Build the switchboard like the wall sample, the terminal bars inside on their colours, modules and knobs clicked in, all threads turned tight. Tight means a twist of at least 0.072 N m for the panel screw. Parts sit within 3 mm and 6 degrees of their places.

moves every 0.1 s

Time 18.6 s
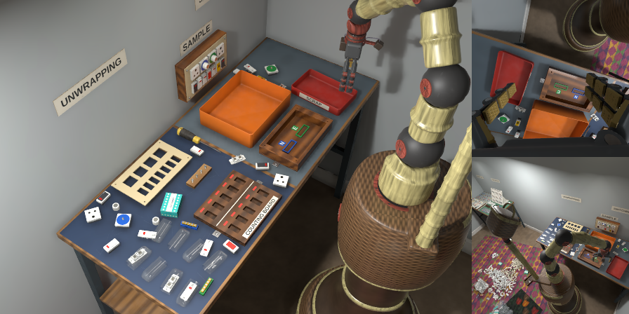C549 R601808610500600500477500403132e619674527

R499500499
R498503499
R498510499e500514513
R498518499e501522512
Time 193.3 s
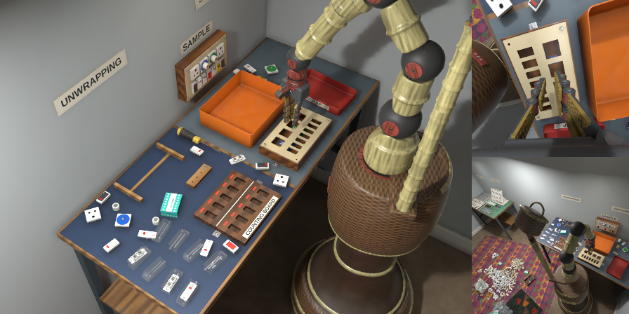C549 R551841591501600500426500567018e598685555

R464500483499458501500
R464500483499458501500
R464500482500458501500
R463500482500458501500
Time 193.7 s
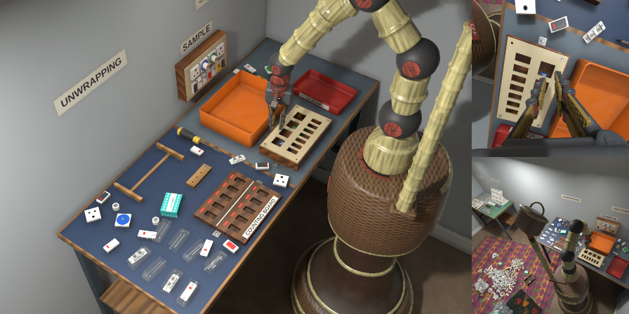C549 R537841585500600500401500516018e590687554

R463499483499458501500
R463499483499458500500
R464499483499459500500
R464500483500459501500
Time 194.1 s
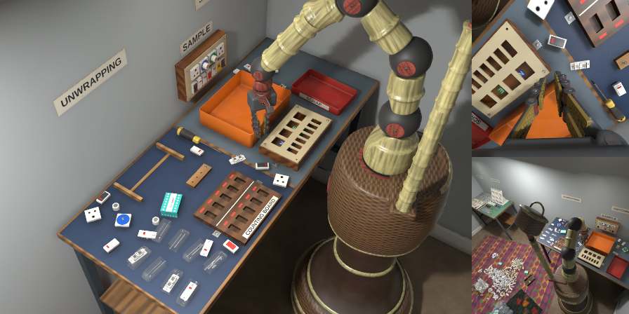C549 R522841578501600500409501460018e582689552

R465499484499459501500
R464499484499459501500
R464499484500459501500
R464500483500459501500
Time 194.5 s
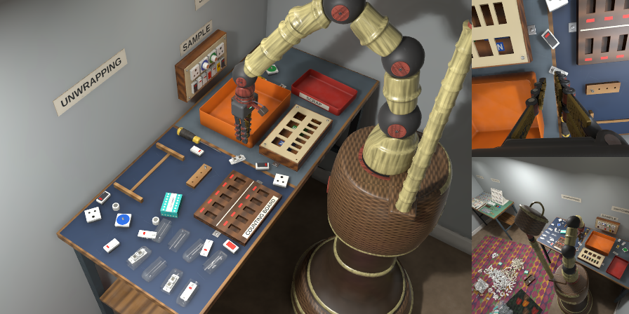C549 R507842571501600500445501416018e573693550

R465499483500458501500
R465498484499458500500
R465498484500459501500
R465499484500459501500
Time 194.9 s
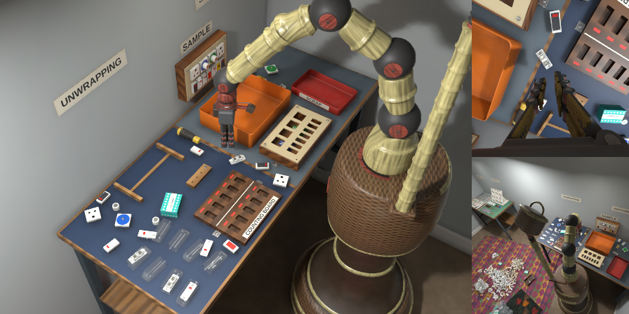C549 R492842564501600501500501400018e565697547

R465499484500459501500
R465499485499459500500
R465502485499459501500
R469511487500459501500
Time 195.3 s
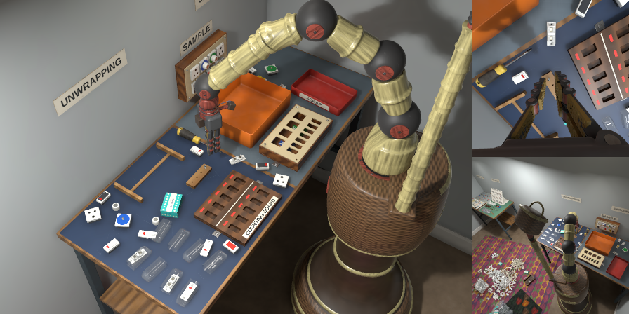C549 R478843558501600500554500416018e556703545

R475520488500460501500
R486530493500469501500
R494532497500480501500
R500522500500490501500
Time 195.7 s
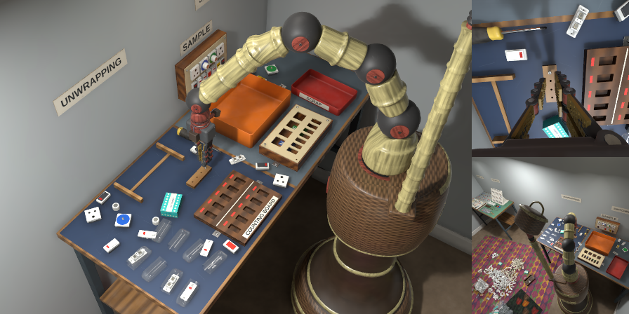C549 R472855555501600501582500443018e547711543

hold
R502499501
hold
R502499501
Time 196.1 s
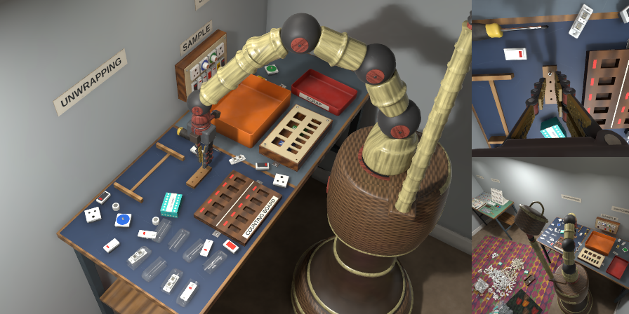C549 R472856555500600501583500444018e547713544

hold
hold
R502498502
R502498503
hold
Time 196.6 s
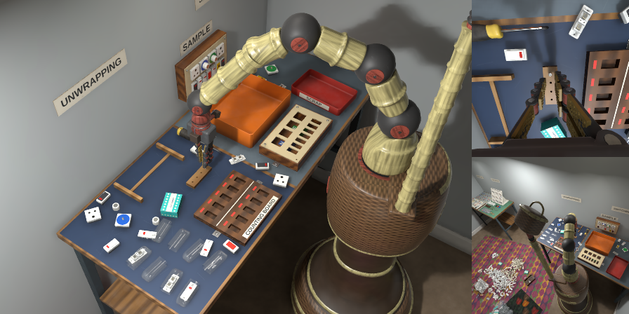C549 R472856555500600501583500444018e547713544

hold
hold
R501507500
R501516500
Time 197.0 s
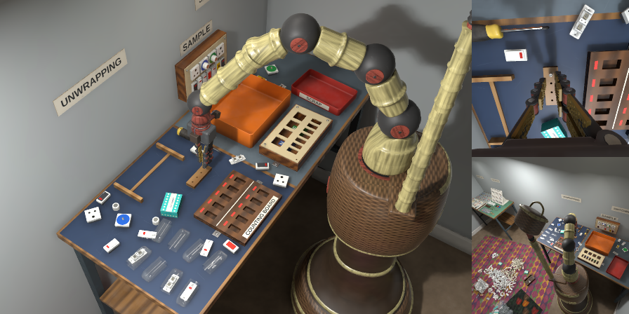C549 R472857556500600501583500444018e546713544

R502520500499500500500
R500514501
R501507501
hold
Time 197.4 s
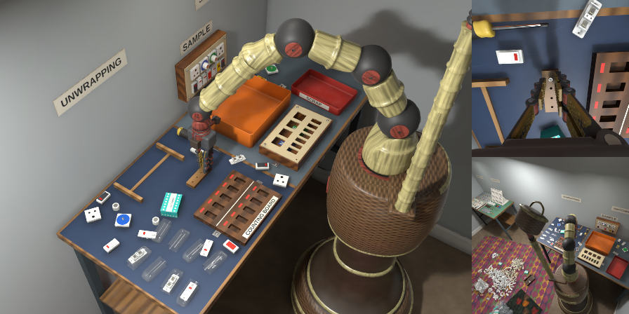C549 R472864556500600500583500444018e543717545

hold
hold
hold
R500498501500500500482
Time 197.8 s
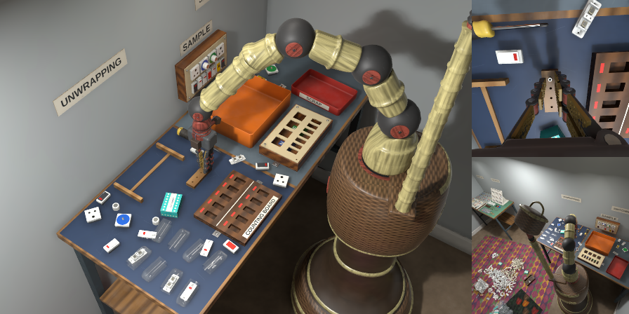C549 R472863555500600500583500444018e543717545

hold
R501498500
hold
hold
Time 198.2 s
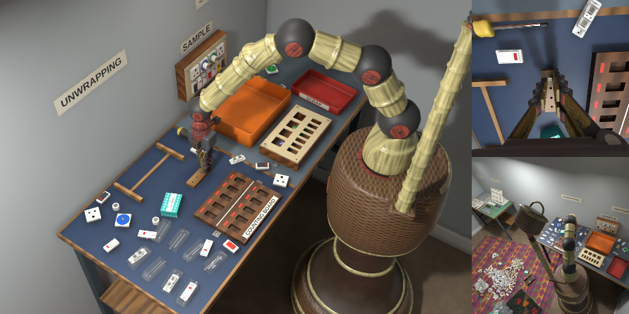C549 R472863555500600500583500444008e543717544

hold
hold
hold
hold
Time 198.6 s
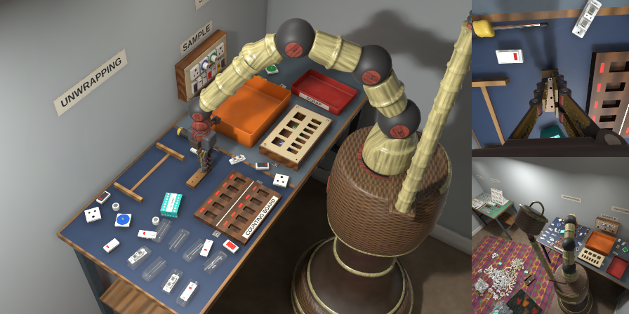C549 R472863555500600500583500444008e543717544

hold
R501489501
R501472501500499500500
R504452501500494500500
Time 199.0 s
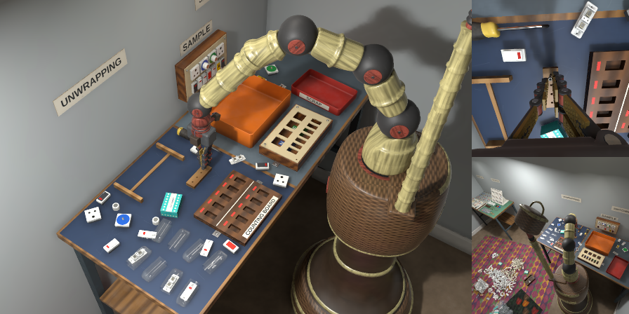C549 R472857556500600500583500445007e545715544

R509439501500485500500
R524443501500477500500
R545459502500473499500
R563479503500472499500
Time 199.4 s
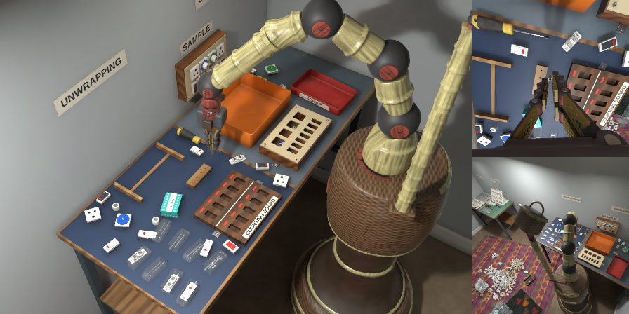C549 R484838556499600500596501473007e560700543

R570492504500472499500
R572498504500471499500
R572501504500471499500
R571500504500472499500
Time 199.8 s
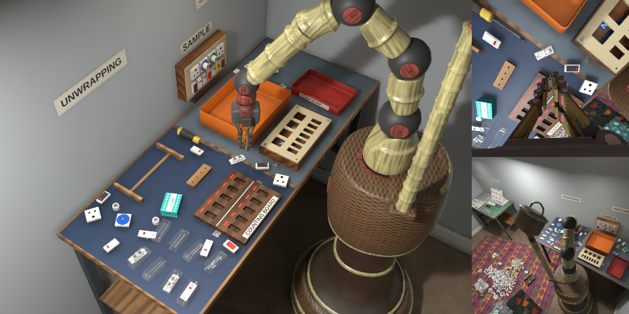C549 R512837557499600500599501512007e578689543

R572500504500472498500
R572500504501472498500
R572500504501472499500
R570505504500472499500
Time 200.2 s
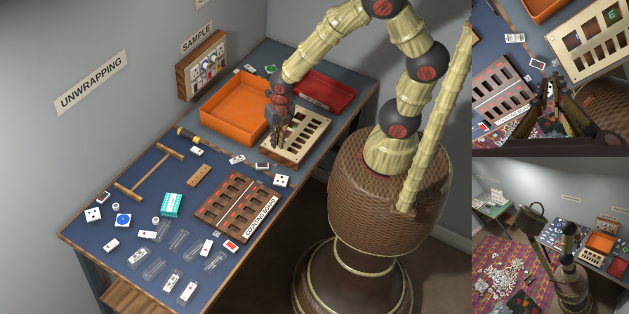C549 R540837559499600500587501549007e596683541

R566514503500472499500
R551526503500476499500
R529535502501484499500
R510532501501492499500
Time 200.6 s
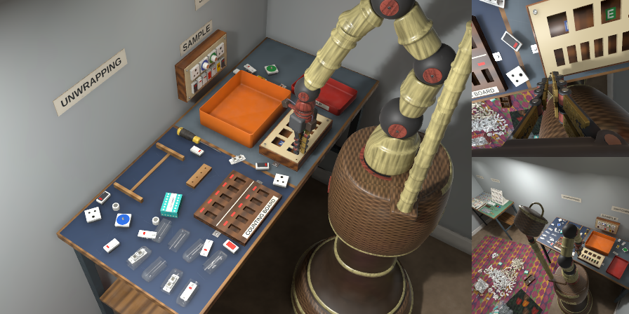C549 R557848560500600500570500572007e601684543

R502517500
hold
R503497500
hold
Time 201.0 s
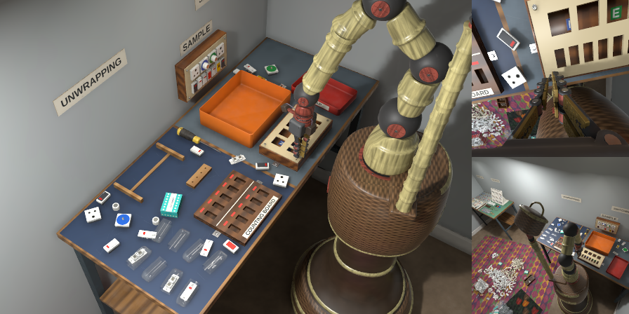C549 R557851560500600501569500572007e597686544

R501499501499500500500
R501501500498500498500
R502503500497500497500
R503505500
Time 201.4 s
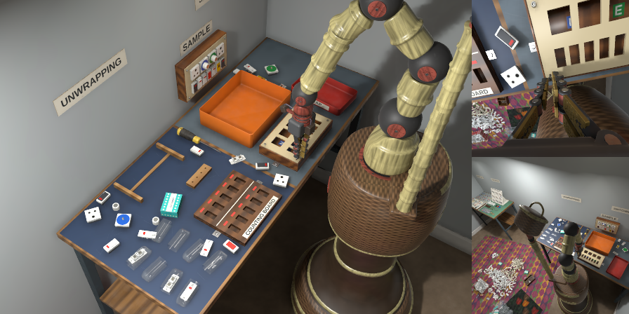C549 R557852560503600498569500572007e595687545

R503505500
R502505500
R501505500
R501507501
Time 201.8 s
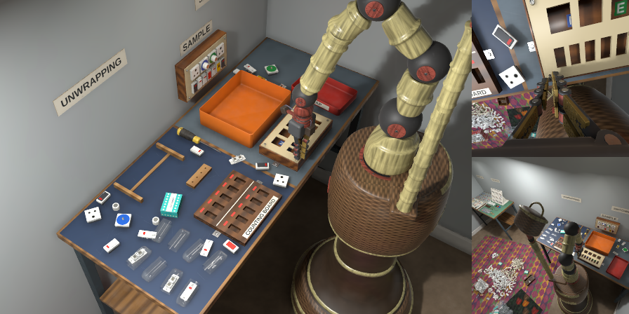C549 R558853560502600498569500572007e593688546

R501499500
R501499500
hold
hold
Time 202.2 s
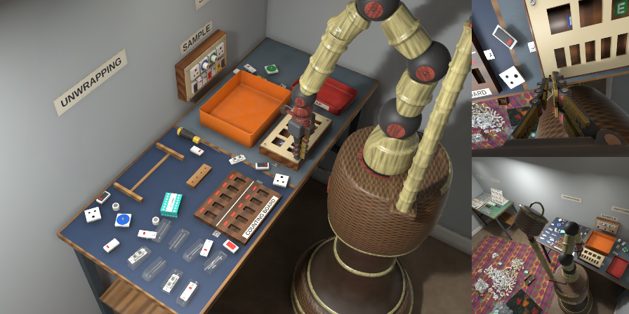C549 R558853560502600498569500572007e594688546

hold
hold
R501496501
R501493501
R501493500
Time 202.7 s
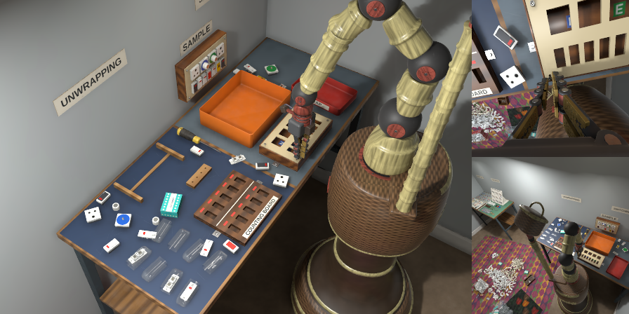C549 R558852560502600498569500572007e594687546

hold
hold
hold
hold
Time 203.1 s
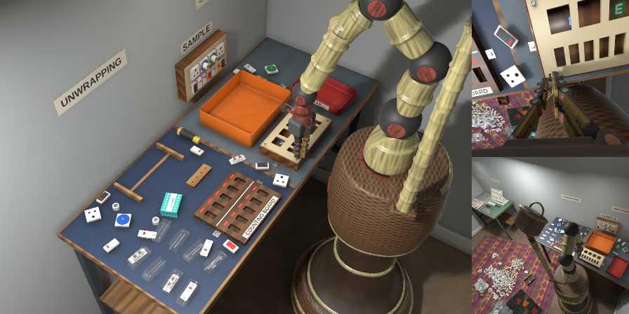C549 R558852560503600498569500572007e595687545

hold
R501500501501500501500
R501501501503500502500
R501503500503500503500
R500504500
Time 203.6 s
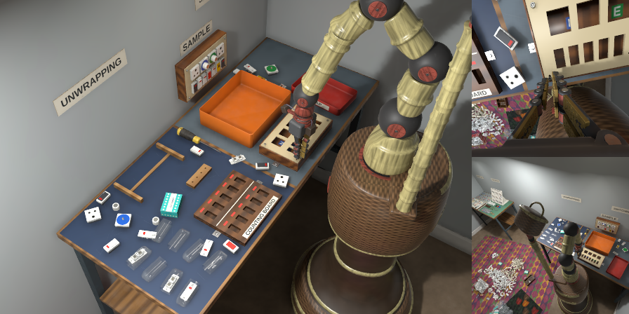C549 R558853560500600500569499572007e595687545

R501505500
R500505500
R501505500
R501505500
